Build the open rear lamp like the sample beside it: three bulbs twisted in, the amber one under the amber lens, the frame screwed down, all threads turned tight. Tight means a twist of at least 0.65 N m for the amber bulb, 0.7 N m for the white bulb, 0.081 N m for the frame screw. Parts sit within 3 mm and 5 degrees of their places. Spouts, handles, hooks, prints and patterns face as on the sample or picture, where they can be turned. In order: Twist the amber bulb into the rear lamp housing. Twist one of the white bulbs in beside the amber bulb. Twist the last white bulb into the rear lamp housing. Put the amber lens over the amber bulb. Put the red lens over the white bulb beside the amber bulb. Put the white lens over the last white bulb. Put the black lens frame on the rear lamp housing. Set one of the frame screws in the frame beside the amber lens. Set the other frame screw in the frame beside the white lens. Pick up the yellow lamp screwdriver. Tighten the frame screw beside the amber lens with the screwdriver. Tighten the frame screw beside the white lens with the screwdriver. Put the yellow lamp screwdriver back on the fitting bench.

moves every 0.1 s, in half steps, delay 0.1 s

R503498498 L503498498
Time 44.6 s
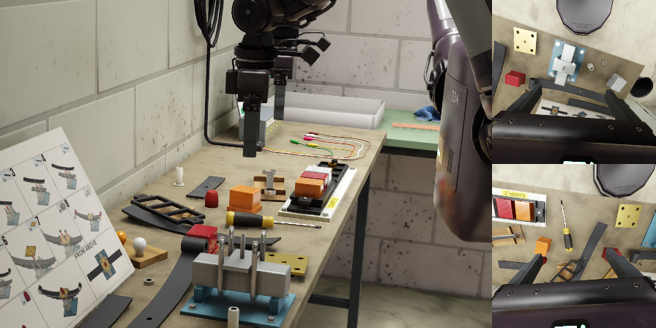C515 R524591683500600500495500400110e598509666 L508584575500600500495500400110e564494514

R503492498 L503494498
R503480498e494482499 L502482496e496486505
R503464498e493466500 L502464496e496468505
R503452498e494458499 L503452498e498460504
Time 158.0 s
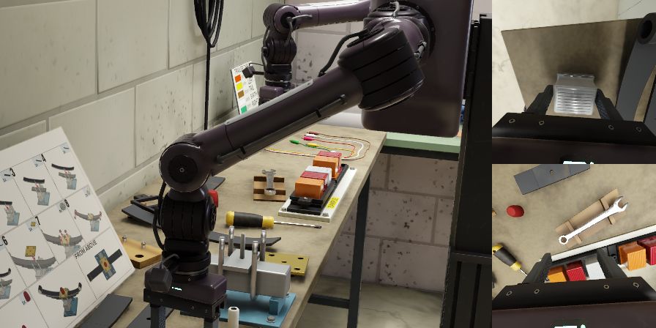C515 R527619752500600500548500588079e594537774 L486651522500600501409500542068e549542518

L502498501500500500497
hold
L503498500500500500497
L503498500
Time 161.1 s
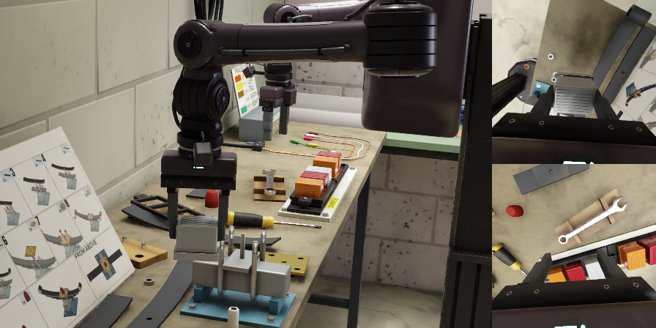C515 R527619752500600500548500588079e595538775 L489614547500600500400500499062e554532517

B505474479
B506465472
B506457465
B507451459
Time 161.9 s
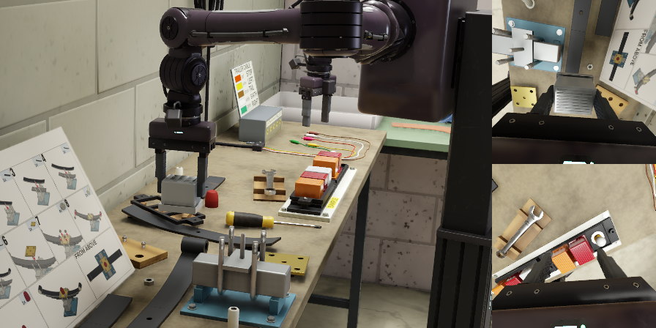C515 R559619802501600500566499576079e627538806 L478614610500600500402500521062e537532562

B508438448
B509439449
B509442452
B508447456
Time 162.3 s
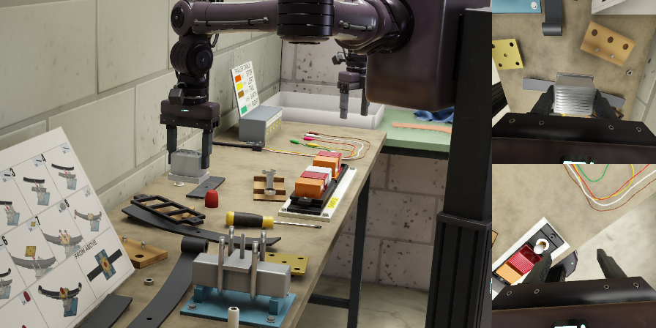C515 R587619831500600500575500566079e658538827 L479613652500600500406500535062e530532600

B507453460
B506460466
B505468473
B504477480
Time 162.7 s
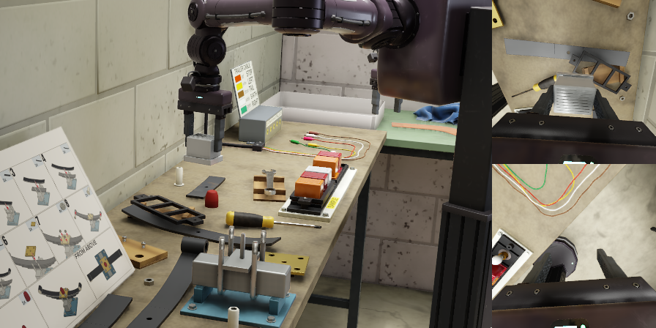C515 R616620854500600500584500555079e684538840 L485613691500600500412500547062e528532631

B502486488
B501495496
hold
hold
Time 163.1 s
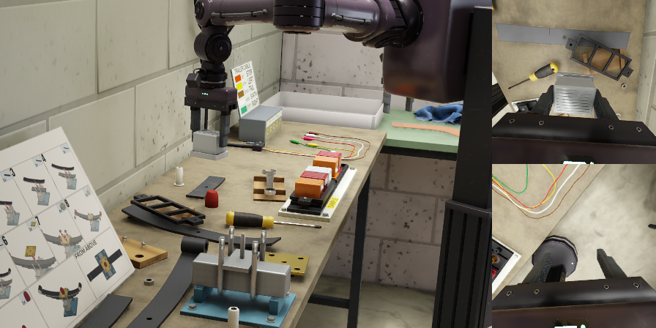C515 R623619859500600500585500552079e692538843 L487613700500600500413500550062e528532641

hold
hold
hold
hold
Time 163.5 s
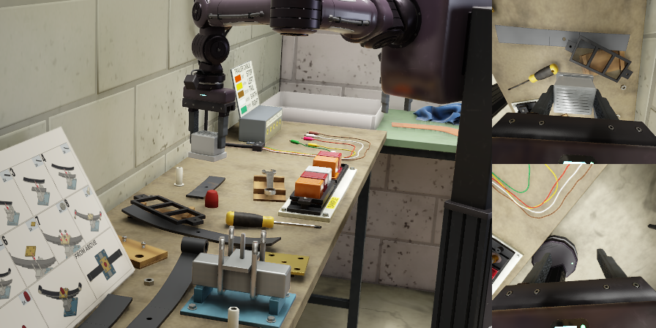C515 R622619858500600500585500552079e692538843 L486614699500600500413500550062e528532641

hold
hold
L500500498
L501508504
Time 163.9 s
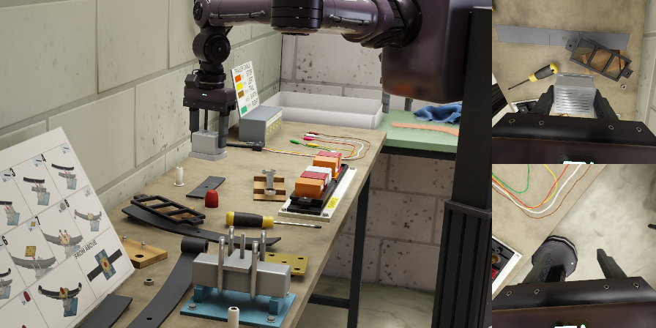C515 R622619858500600500585500552079e692538843 L487614699500600500413500550062e528532641

L504520513
L505538527
L507552540
L514550557500496500500
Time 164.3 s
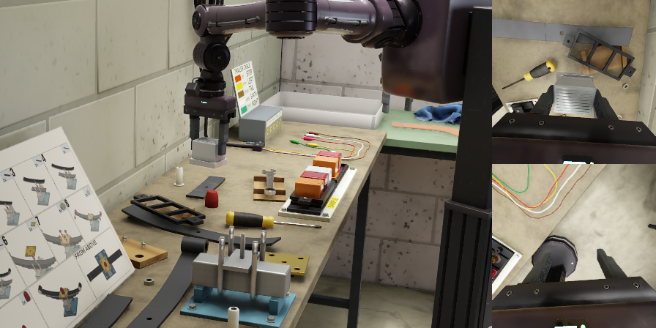C515 R623619858500600500585500552079e692538843 L487620704501600500413500550062e526534643

L520540571500494502500
L525522567500494502500
L524506557502494500500
L523498551502494500500
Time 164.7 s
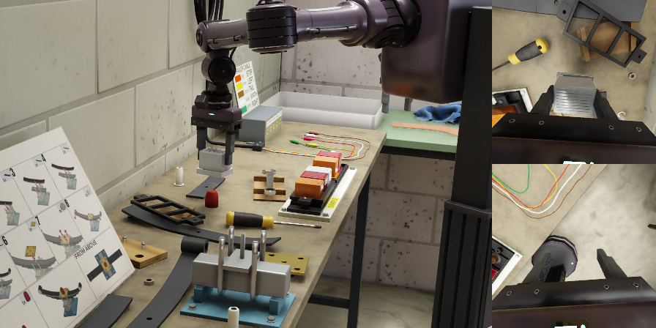C515 R622619858501600500585500552079e692538843 L491628718500600500411500546062e518542651

L527498556500494500500e468516545
L530498570500492500500e461504560
L534496585500492500500e459504572
L538498592500490500500e459504584
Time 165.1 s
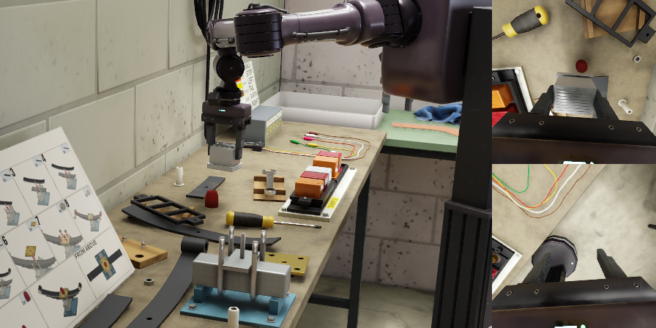C515 R622619858500600500585500552079e692538843 L497628732500600500409500541062e511546660

L544500595500490500500e461498593
L544496597500490500500e466488602
L544496597502488500500e473478607
L544498595502490500500e481470606
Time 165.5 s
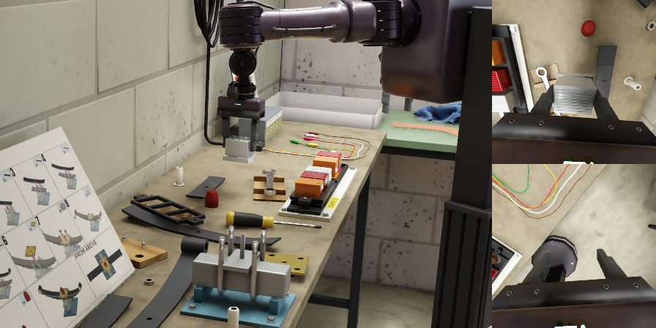C515 R622619858500600500585500552079e692538843 L506628754500600500406500533062e503545680

Re496500501 L549498590500492500500e491464610
L561498582500492500500e499460606
L570498573e510454603
L580496565502498500500e519452599
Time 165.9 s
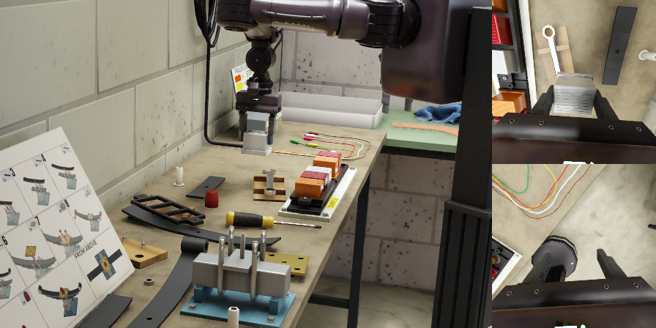C515 R623619859500600500585500552079e692538843 L518628774500600500404500527062e501537703

L587496558e524466592
L590498555e529486588
L587498556
L589498557
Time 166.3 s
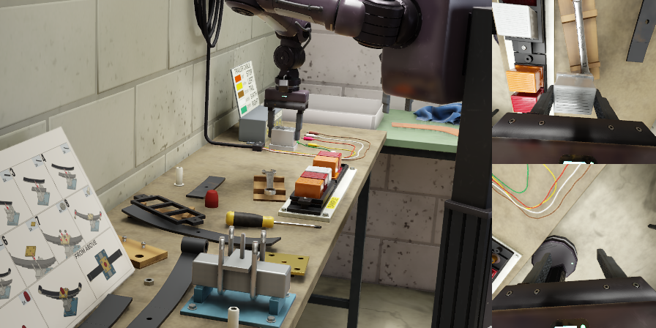C515 R623619858500600500585500552079e692538843 L537627788499600500404499527062e506529724

L589496557e549498588
L590498555e558484585
L588500554e559496578
L581502547e557510567
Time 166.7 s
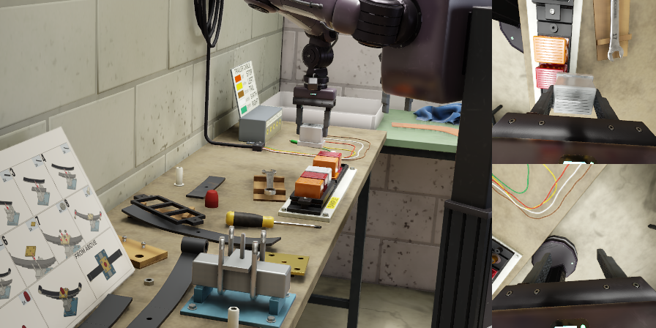C515 R623619859500600500585500552079e692538843 L557628801500600500404500527062e516528743

L568504539
L548504525
L528502513
L511500504
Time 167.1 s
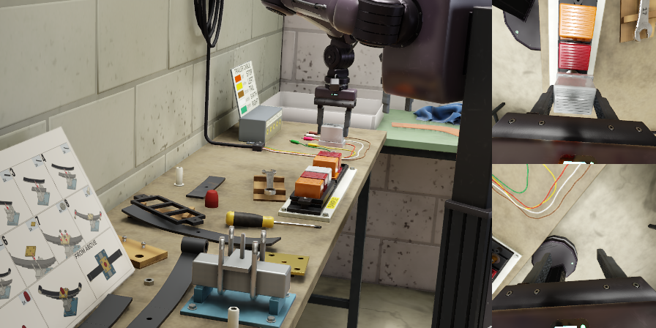C515 R623619859500600500585500552079e692538843 L570629809500600500404500527062e527531755

hold
hold
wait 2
L499498496
hold
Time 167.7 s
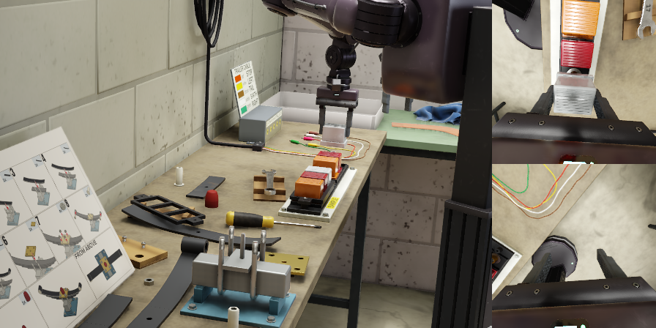C515 R623619858500600500585500552079e692538843 L571629809500600500404500527062e528531756

L499500496
hold
hold
L499510496496500497500
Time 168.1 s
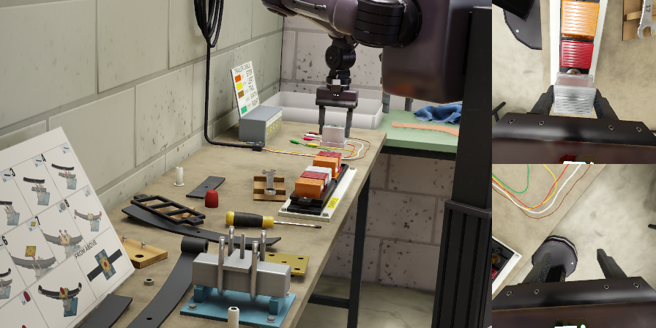C515 R623619858500600500585500552079e692538843 L571629809500600500404500527062e528531756

L499526496492500497500
L500542498489498496500
L500548498487498494500
L500540498491500494500
